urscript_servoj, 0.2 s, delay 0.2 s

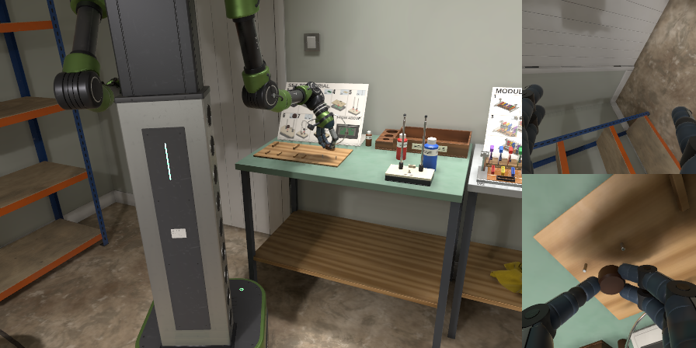R joints 34 6 80 -41 -91 -65, 398 -531 809, 13 -16 -98, 80 59 1, 17, tips 0 -16 144, 12 18 146, -12 17 146. L joints 2 -50 137 1 -67 -2, 316 222 959, 87 0 -50, -50 0 -87, 126, tips 0 75 145, 12 -74 147, -12 -74 147. Torso joints 716. Base. Camera -1282 -335 1367, 93 6 -37, 4 -100 -6
servoj([0.5879, 0.1039, 1.4019, -0.7143, -1.5870, -1.1288]) # right
rq_move(221) # right
set_thumb([0.000, -0.016, 0.144]) # right
set_index([0.012, 0.018, 0.146]) # right
set_middle([-0.012, 0.017, 0.146]) # right
servoj([0.0283, -0.8707, 2.3917, 0.0118, -1.1724, -0.0322]) # left
rq_move(0) # left
set_thumb([0.000, 0.075, 0.145]) # left
set_index([0.012, -0.074, 0.147]) # left
set_middle([-0.012, -0.074, 0.147]) # left
set_torso([0.716])
set_base([0.000, 0.000, 0.0000])

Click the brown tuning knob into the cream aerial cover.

servoj([0.8438, 0.0025, 1.5351, -0.6908, -1.3213, -1.4936]) # right
rq_move(252) # right
set_thumb([0.000, 0.016, 0.125]) # right
set_index([0.012, -0.013, 0.130]) # right
set_middle([-0.012, -0.015, 0.130]) # right
servoj([0.0276, -0.8706, 2.3916, 0.0112, -1.1724, -0.0311]) # left
set_base([0.000, 0.000, -0.0001])
